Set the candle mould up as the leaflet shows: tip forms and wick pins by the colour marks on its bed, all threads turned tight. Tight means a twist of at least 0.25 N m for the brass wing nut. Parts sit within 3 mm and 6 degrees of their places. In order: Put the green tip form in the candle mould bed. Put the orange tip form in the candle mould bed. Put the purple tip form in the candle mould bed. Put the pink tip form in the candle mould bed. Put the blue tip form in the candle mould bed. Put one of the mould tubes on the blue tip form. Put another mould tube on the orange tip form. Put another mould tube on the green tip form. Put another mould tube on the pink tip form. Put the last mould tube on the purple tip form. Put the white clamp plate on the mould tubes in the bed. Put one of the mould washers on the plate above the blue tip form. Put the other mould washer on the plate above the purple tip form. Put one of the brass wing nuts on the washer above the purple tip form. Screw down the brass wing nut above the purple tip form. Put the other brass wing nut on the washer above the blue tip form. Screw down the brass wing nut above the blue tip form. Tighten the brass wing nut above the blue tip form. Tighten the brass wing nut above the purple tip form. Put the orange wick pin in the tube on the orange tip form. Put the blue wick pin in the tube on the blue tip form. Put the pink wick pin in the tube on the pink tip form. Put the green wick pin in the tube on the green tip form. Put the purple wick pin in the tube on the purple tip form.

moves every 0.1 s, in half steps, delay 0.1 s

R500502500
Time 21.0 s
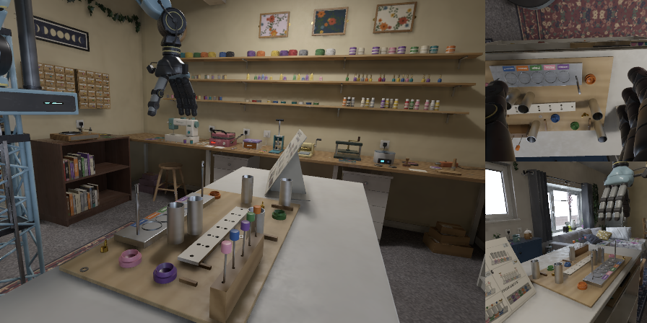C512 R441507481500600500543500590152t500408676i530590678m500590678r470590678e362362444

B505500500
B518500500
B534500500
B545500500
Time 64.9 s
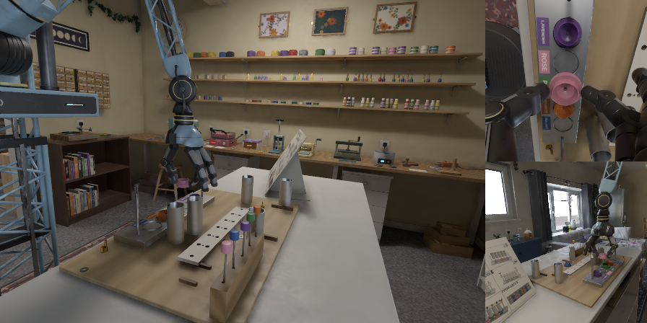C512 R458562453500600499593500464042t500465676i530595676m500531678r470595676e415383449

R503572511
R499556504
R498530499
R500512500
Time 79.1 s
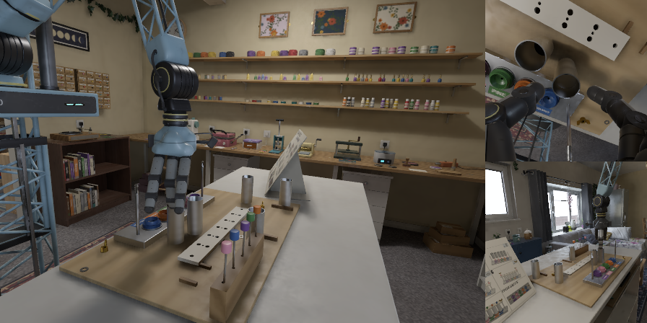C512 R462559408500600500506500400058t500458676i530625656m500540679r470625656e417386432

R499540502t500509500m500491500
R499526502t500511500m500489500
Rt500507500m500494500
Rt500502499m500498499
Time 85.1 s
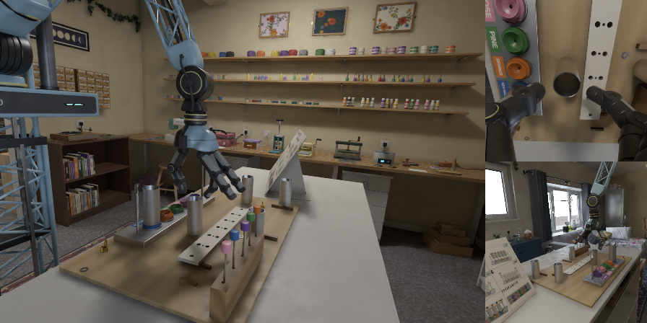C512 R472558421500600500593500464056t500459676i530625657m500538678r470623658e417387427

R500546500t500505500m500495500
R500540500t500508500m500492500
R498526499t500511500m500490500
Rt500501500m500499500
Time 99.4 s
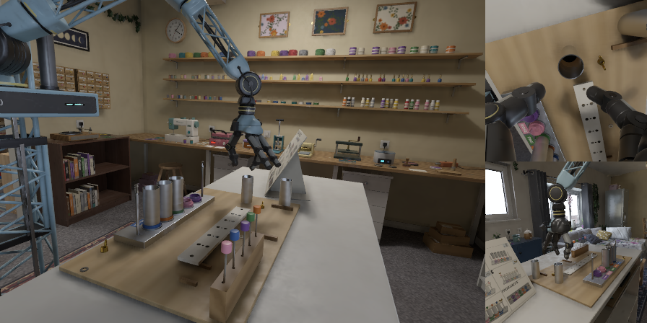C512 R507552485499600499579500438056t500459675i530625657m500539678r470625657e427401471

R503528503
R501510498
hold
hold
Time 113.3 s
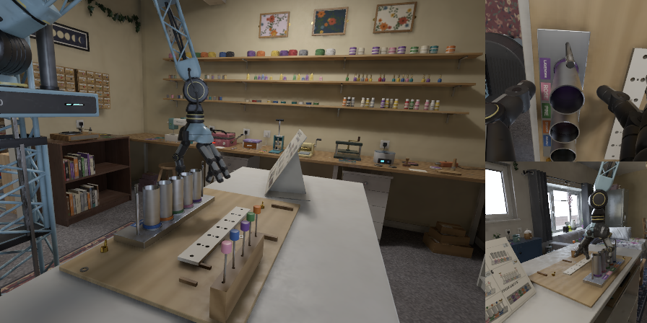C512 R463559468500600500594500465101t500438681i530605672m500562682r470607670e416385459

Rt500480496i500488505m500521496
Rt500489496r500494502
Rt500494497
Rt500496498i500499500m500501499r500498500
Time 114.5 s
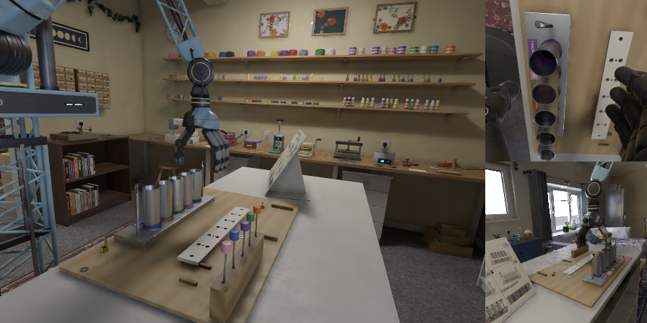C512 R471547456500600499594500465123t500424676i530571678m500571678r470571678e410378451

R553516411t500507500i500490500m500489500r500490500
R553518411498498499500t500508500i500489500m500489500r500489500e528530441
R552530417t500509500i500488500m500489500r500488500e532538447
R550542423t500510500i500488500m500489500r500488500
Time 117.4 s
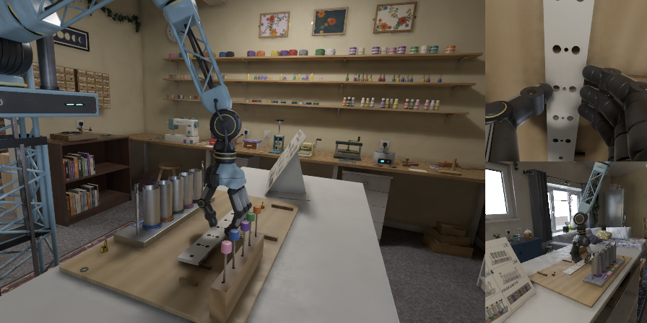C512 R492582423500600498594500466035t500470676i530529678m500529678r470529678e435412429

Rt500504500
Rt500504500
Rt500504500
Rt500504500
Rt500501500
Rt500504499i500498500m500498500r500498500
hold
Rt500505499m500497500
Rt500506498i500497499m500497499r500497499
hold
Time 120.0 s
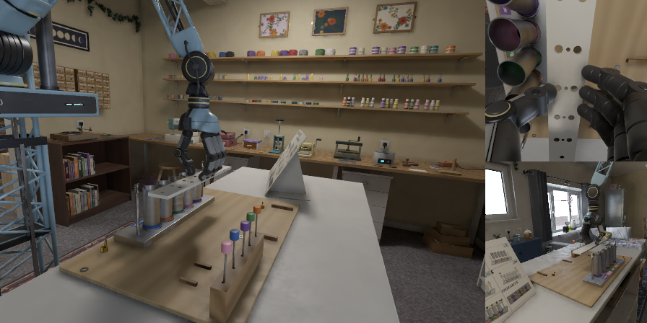C512 R470545434501600499594498465029t500475675i530528678m500528678r470528678e409377437

R422464537
R449500525501502502500
R478528512
R495526503501500502500
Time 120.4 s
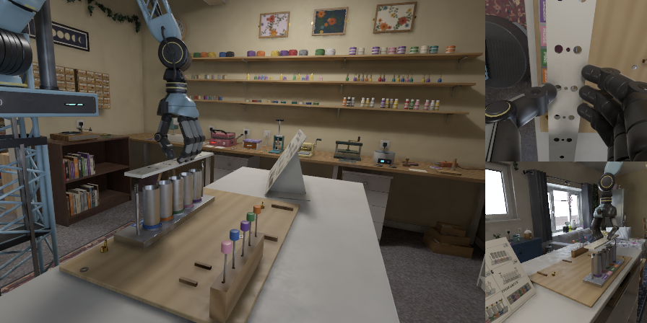C512 R455538441502600499593498464029t500475675i530528678m500528678r470528678e398368441

R498510501
hold
hold
R502510501
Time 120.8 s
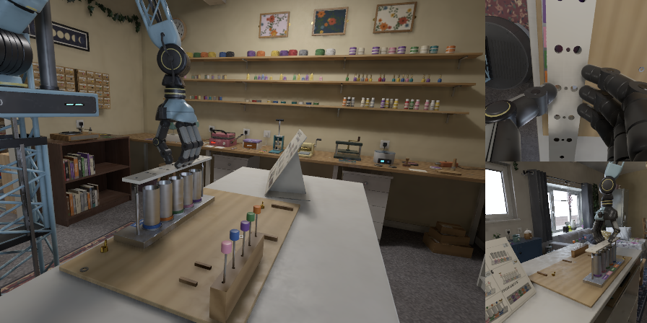C512 R454541442501600500593499464029t500475675i530528678m500528678r470528678e400369441

R499516502499500502500
R498520501
R499518502
R500512500
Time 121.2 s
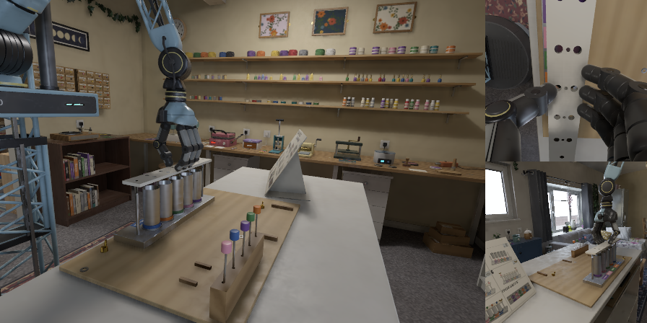C512 R454544442500600500593500464029t500475675i530528678m500528678r470528678e402371441

hold
hold
R500510500
R500520500
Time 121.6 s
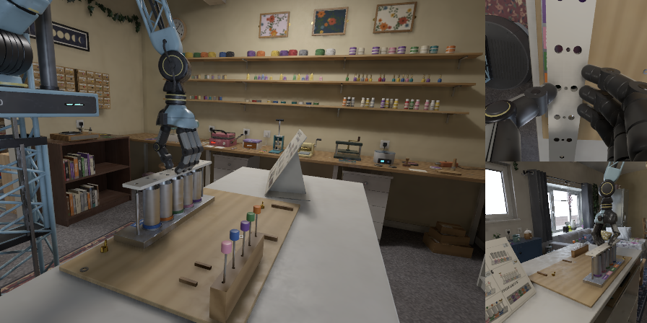C512 R454546442500600500593500464029t500475675i530528678m500528678r470528678e404372441

R500522500
R498516499
R498508499
hold
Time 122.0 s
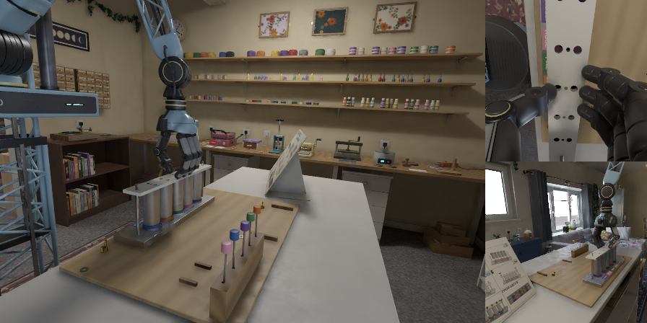C512 R454549442500600500593500464029t500475675i530528678m500528678r470528678e406374441

hold
R500502500t500511496m500494498
Rt500503498i500498499m500498499r500498499
R500500500t500494500i500502500m500502500r500502500
Rt500491500i500503500m500503500r500503500
Rt500490501i500504500m500504500r500504500
Rt500494501
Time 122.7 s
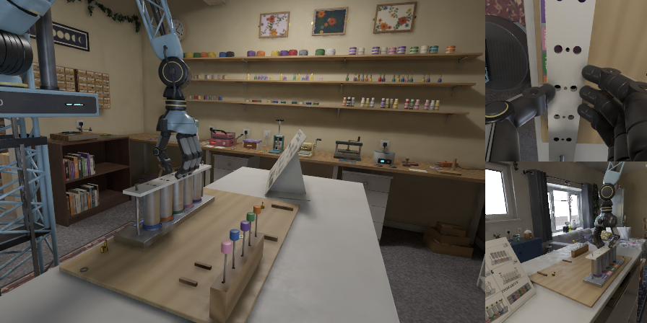C512 R454549442500600500593500464034t500472675i530529678m500529678r470529677e407374441

Rm500501500
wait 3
Rt500497501i500505502m500503501r500504502
Rt500484505i500523504m500517504r500523504
Rt500462506i500556500m500538505r500556500
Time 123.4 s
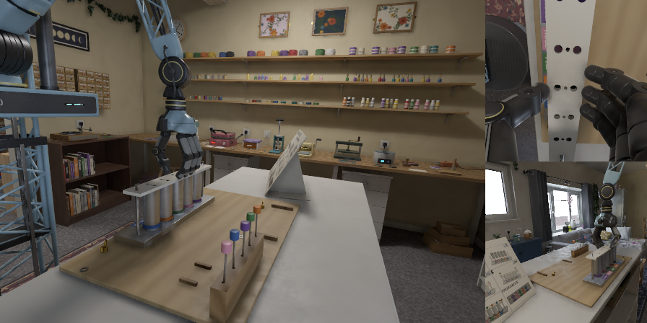C512 R454549442500600500593500464043t500465676i530533678m500532678r470533678e407374441

Rt500450500i500570488m500544501r500571489
Rt500459496i500558481m500540496r500559481
Rt500476495i500532484m500525495r500530485
Rt500487496i500516489r500516489
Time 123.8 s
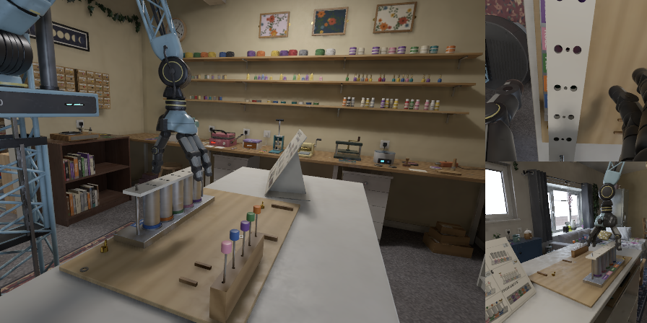C512 R454549442500600500593500464134t500421680i530603672m500578682r470604672e407374441

Rt500491497i500510493r500513490
Rt500495498i500508494
R499492498t500502499i500507495m500497500
R499474498t500507500m500493500
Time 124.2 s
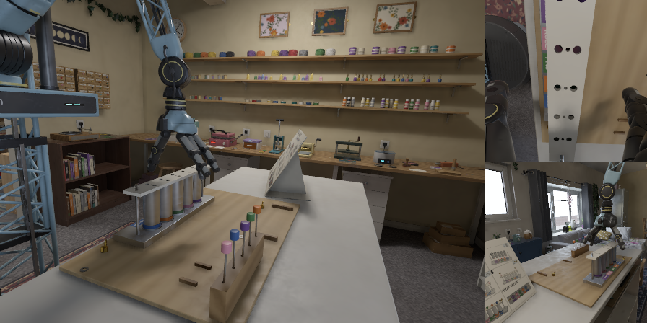C512 R454549442500600500593500464152t500407676i530621660m500590679r470623659e407374441

R491462481t500509500m500490500
R477466451t500510499m500490499
R466482425t500510499m500490499
R460502409t500508499m500490499
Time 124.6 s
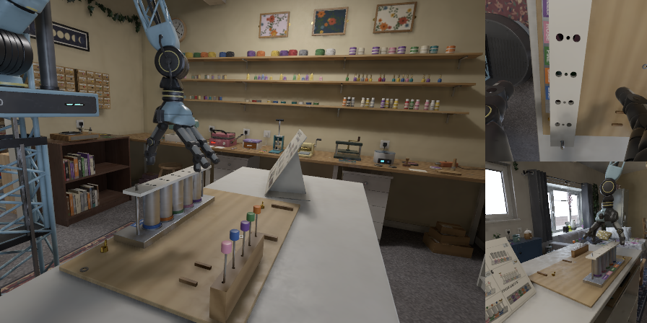C512 R452543438500600499593500465138t500417676i530625657m500579679r470624657e400370438

R459516405t500507500m500490500
R457520404t500506500m500490500
R456518403t500507500m500489500
R456518403t500508500m500489500
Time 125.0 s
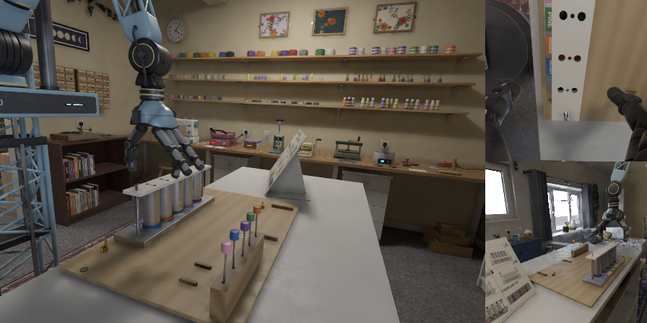C512 R443544418500600500594500465117t500427676i530625657m500567678r470624657e397369425

R456520403t500508500m500489500
R457520404t500508500m500489500
R457526404t500508500m500489498
R458534408t500509500m500488493
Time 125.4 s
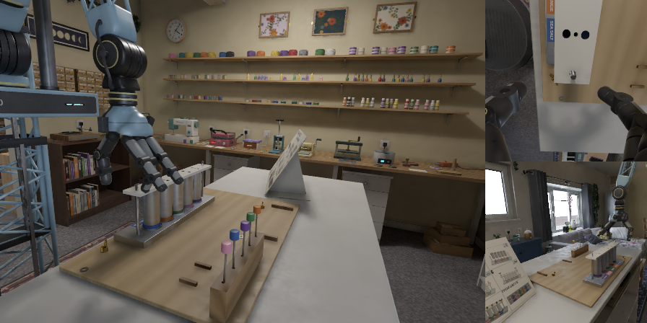C512 R434548398500600500594500465095t500435676i530625657m500553678r470624657e394371410

R462548416t500509500m500489488
R469560428t500510500m500490485
R475570445t500509500m500490489
R481576459t500509495m500490494
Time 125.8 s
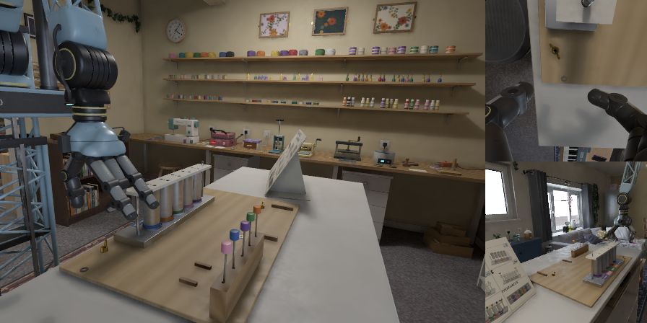C512 R426557380500600500594500465069t500445676i530625657m500537666r470624657e394378395

R488582471t500510490m500490498
R491586481t500511486m500490500
R497578491t500510486m500495500
R499562498t500510490m500495500
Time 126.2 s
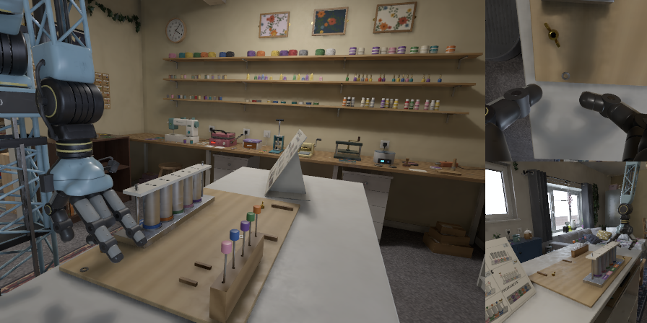C512 R423574373500600501593500464044t500458667i530625657m500525660r470624657e403392384

R498540499t500508495
R500518500t500507499
Rt500506501
Rt500506501
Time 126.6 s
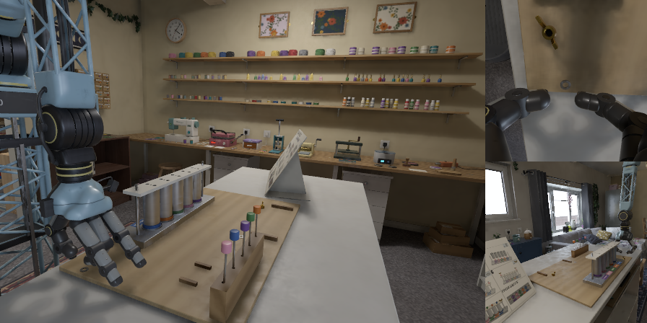C512 R423583372500600500593500464028t500469657i530625657m500521660r470624657e408400382

Rt500506500
Rt500505500
R500504500t500501499i500499501m500497499
R499518502t500501500i500499500m500501500
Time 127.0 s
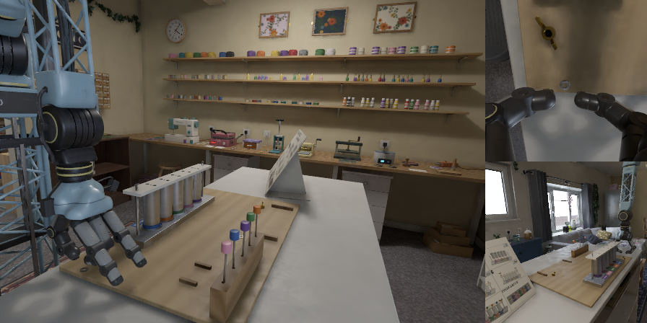C512 R423583373500600500593500464022t500475658i530625657m500520660r470624657e408399382

R501530504t500501499m500498499
R501534504t500501500i500501499m500501500
R501526502t500501500i500503497
R498516499i500503497
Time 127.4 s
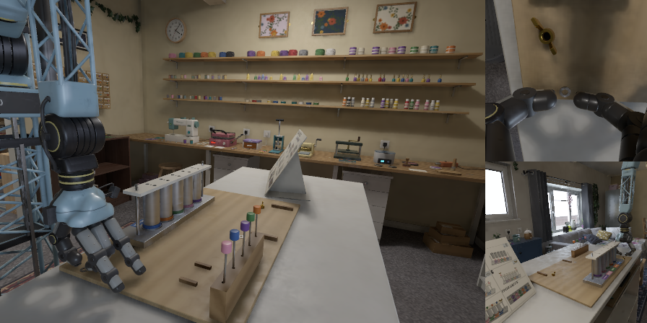C512 R423588373500600500593500464019t500476657i530620661m500519659r470624657e411404381

Ri500504496
Rt500503501m500497501
R500506500t500504501i500504496m500496501
Rt500504501
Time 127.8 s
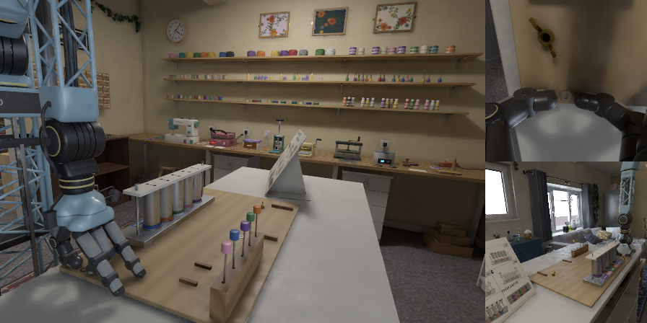C512 R423589373500600500593500464019t500477657i530621660m500520659r470624657e412405381

Rt500504501m500496501
Rm500495501
Rt500503500
Rt500503500m500495500
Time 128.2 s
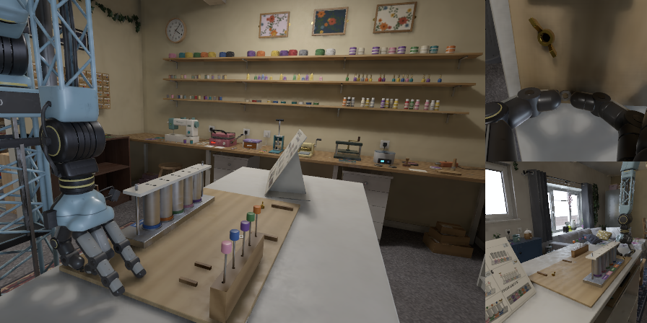C512 R423589373500600500593500464009t500482657i530620661m500515660r470624657e412405381

Rt500499500m500499500
Rt500501499i500502498m500496498r500498502
Rt500502499i500498502r500494505
Ri500495504m500495498r500492507
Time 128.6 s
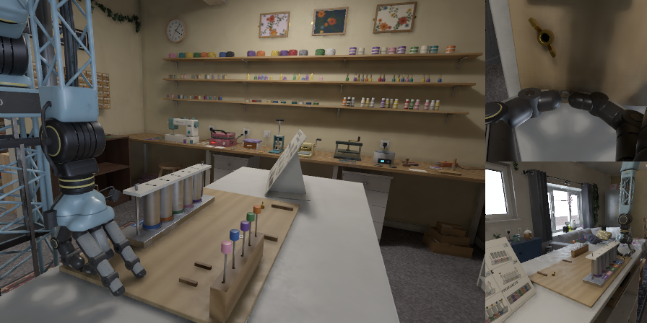C512 R423589373500600500593500464008t500482657i530620661m500513660r470624658e412405381

Ri500494505r500492506
Ri500493505r500492506
hold
Ri500493505r500492505
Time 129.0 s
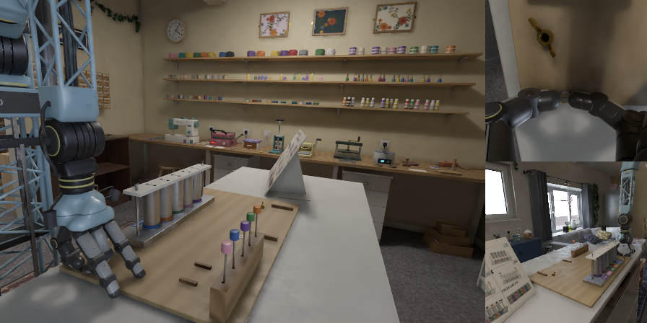C512 R423589373501600500593499464007t500482657i530618663m500513660r470613666e411405381

R498502499i500492506
R498494499r500494504
R498486499t500504499i500492506r500494503
R499476502
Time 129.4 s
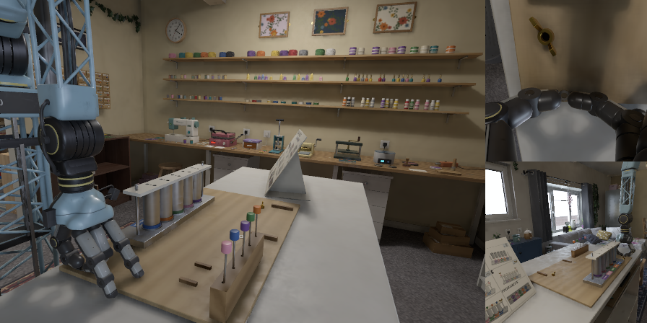C512 R423588373501600500593499464007t500481658i530613666m500512660r470606671e411404381

R502462507
R508442515r500498501
R518430530
R526428547
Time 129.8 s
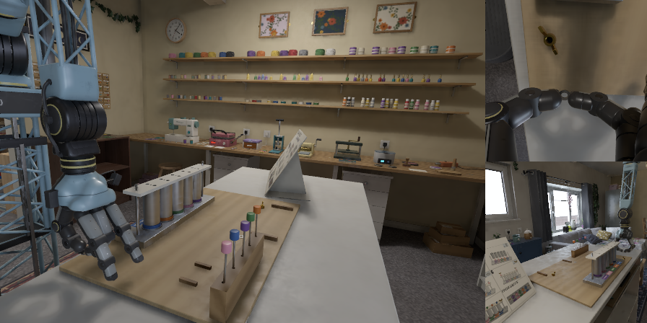C512 R424578375501600500593499464007t500482658i530609670m500512660r470601673e407396385

R531428557
R534428560
R532428562
R532430560
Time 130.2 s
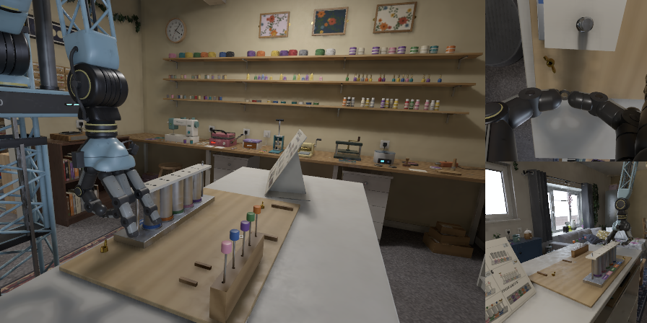C512 R431562387500600500593499464007t500482658i530609670m500512660r470601673e403383398

R532430560
R532432560e462454551
R527450550
R519482533
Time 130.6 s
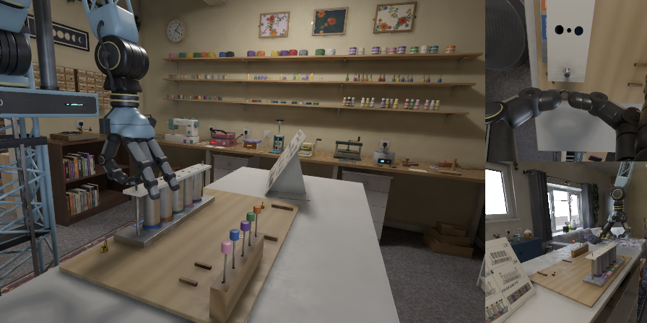C512 R437546400500600499593499464007t500482658i530609670m500512660r470601674e396371412

R511504518
hold
hold
hold
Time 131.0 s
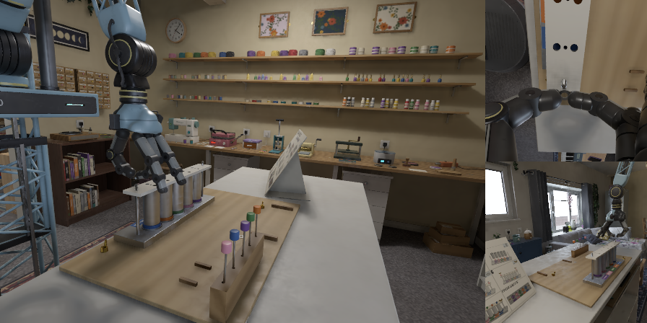C512 R439546403500600500593500464007t500482658i530609670m500512660r470601674e395370415

R502512507
R503520511
R502520507
R500516500
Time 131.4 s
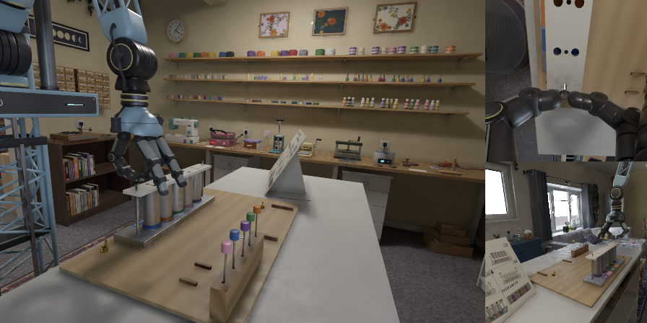C512 R440548405500600500593500464007t500482658i530609670m500512660r470601674e397371416

R497514495
R498512493
R499512496
R500512500
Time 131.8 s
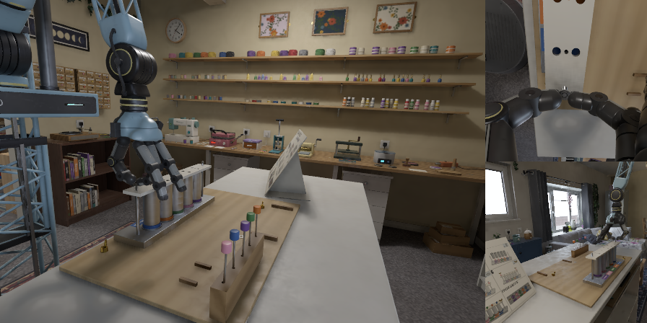C512 R439550404500600500593500464007t500482658i530609670m500512660r470601674e399373415

R500518500
R500522500
R500516500
hold
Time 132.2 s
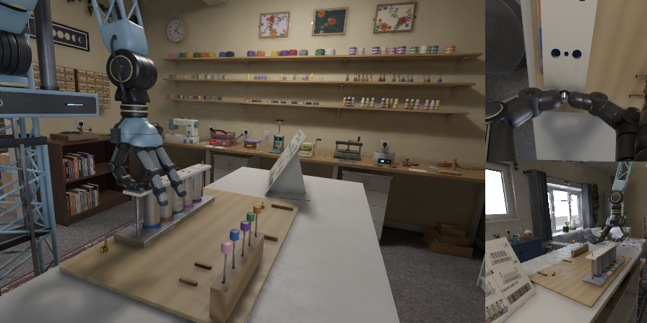C512 R439554404500600500593500464007t500482658i530609670m500513660r470601674e402375414

R500504500
hold
hold
R500502500t500503498m500496498
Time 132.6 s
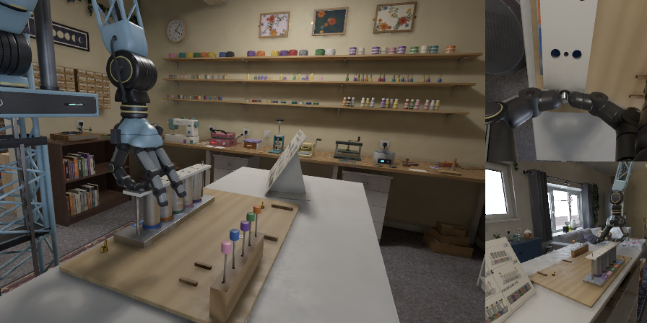C512 R439554404500600500593500464007t500482658i530609670m500513660r470601674e402376414

Rt500501499m500499499
Rt500499500m500501500
hold
Rt500498500m500501500
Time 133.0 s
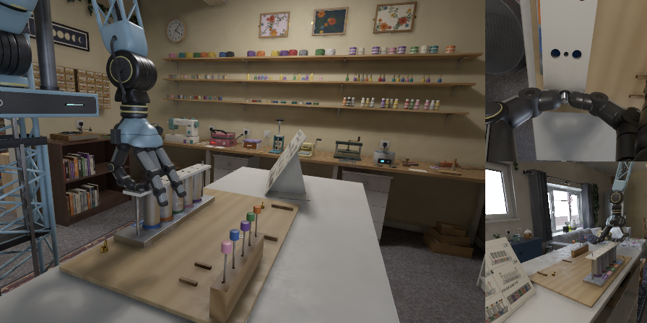C512 R439554404500600500593500464008t500482658i530609670m500513660r470601674e402376414

Rm500502500
Rt500496500m500504500
Rt500494500i500505496m500507500r500508496
Rt500496500i500510493r500515491
Ri500510492r500516489
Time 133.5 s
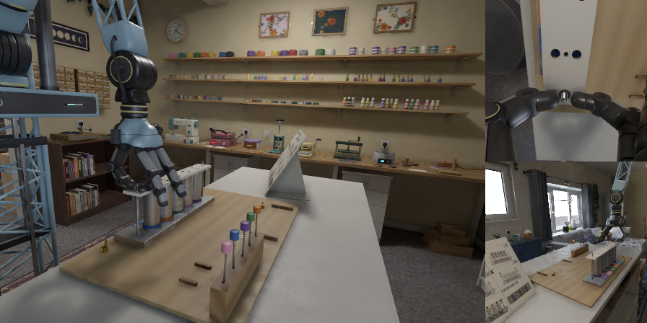C512 R439554404500600500593500464015t500478658i530610669m500517660r470602673e402376414

Ri500510492r500514490
Ri500507494r500510492
Rt500501500r500506495
Ri500503498r500502498
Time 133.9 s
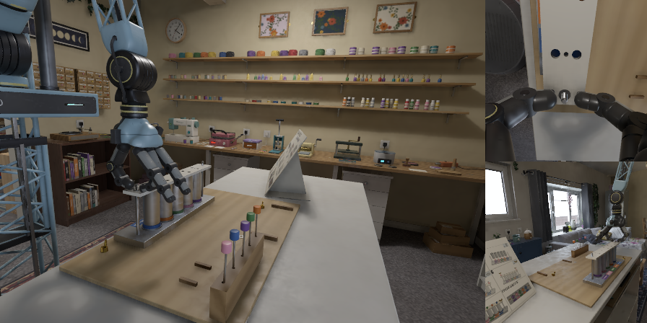C512 R439554404500600500593500464021t500476658i530622660m500521660r470622660e402376414

Rr500504496
R500500500
R500486500
R504466501i500501499r500503497
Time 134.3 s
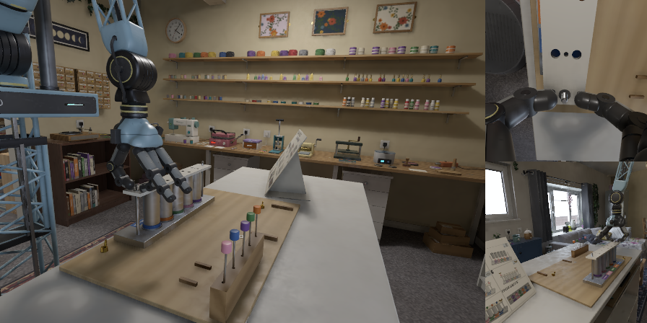C512 R439554404500600500593500464020t500477658i530624658m500521660r470621660e402376414

R531458507500502500500
R567468514500506500500i500502498
R597488518500508500500r500503497
R606506521500510500500
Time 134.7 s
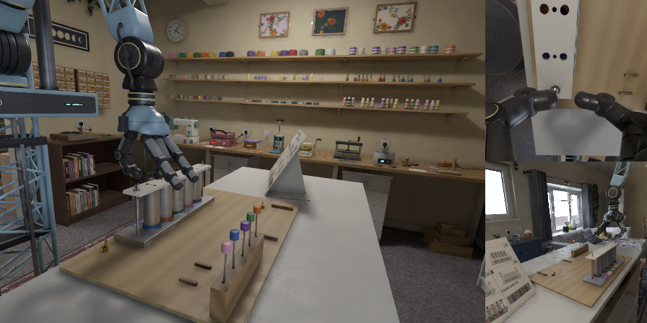C512 R446546405500600500593500463020t500477658i530623659m500521660r470620661e399372417

R608514522500510500500r500503497
R610514522500510500500r500503497
R612514525501510498500r500503497
R610514524501510498500r500503497
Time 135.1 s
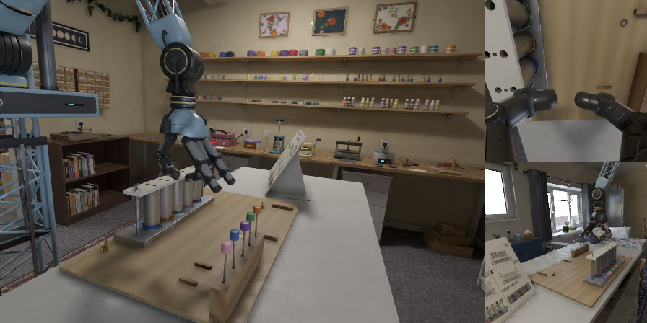C512 R469548410499600500590501456020t500477658i530623659m500521660r470618663e410380422

R610516522501508498500r500503497
R610516522501508498500
R599530519501508498500r500505496
R583550516499508498500r500506495
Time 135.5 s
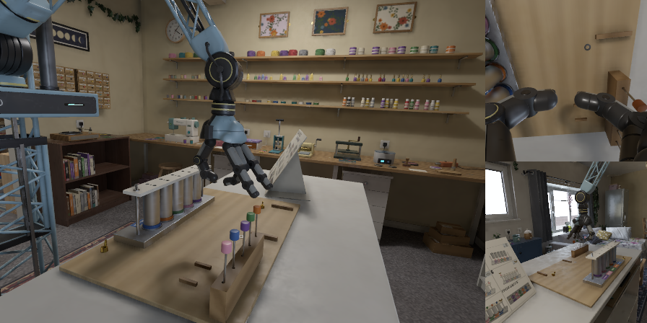C512 R493551415499600500586501450020t500477658i530623659m500521660r470615665e421392426

R555572510499506498500
R527586506r500505496
R506594500r500505496
R499594498r500505496
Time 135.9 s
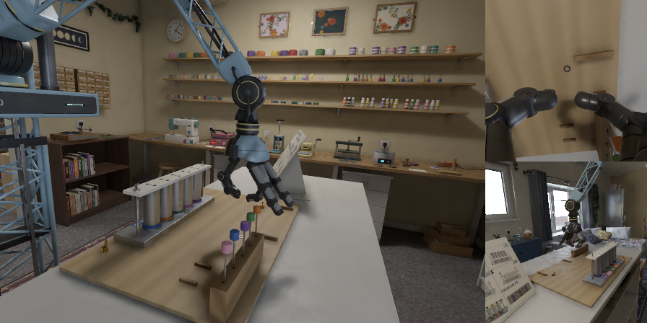C512 R506564417499600500584501446020t500477658i530623659m500521660r470619662e432407428

R498584499r500503497
R498568499
R498540499
R498516499
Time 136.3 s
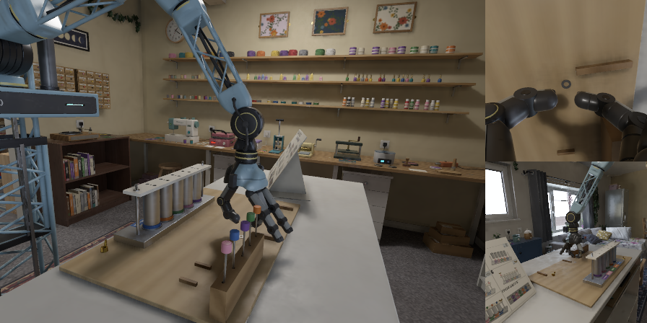C512 R506582417499600500584501446020t500477658i530623659m500521660r470624658e438419427

hold
hold
R501518498
R501532496
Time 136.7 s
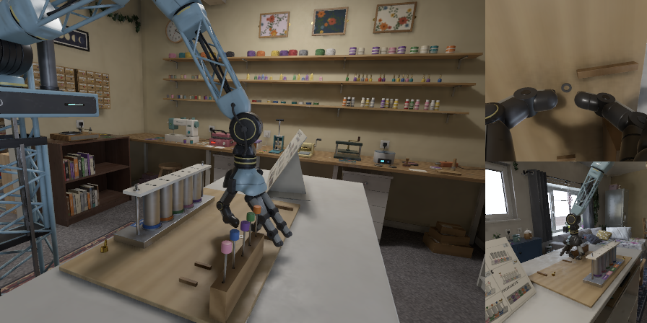C512 R506583417500600500584500446020t500477658i530623659m500521660r470624657e439420427

R499536496
R499526498
R498516499
hold
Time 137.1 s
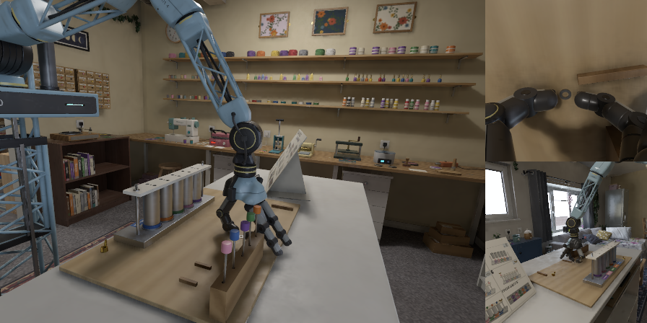C512 R506589417500600500584500446020t500477658i530623659m500521660r470624657e441425426

Rt500503501i500502498m500497501
Rt500504501m500496501
Rm500496501
Rt500504500m500495500
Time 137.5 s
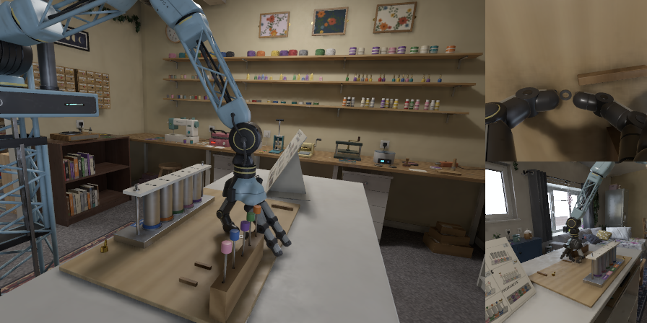C512 R506589417500600500584500446015t500480657i530622659m500518660r470624657e441425426

Rm500495500
Rt500503500m500495500
Rt500503501m500496501
Rt500499500i500502498m500498499r500499501
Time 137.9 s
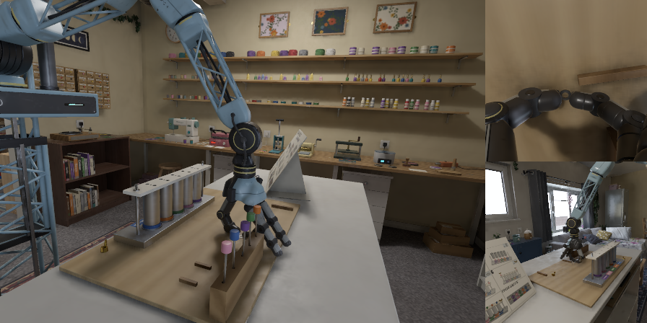C512 R506589417500600500584500446008t500482657i530622660m500514660r470624657e441425426

Rt500501499i500499501m500496498r500493505
Ri500495504m500496497r500493506
Rt500503499i500493505m500495498r500492506
Ri500493505r500492506
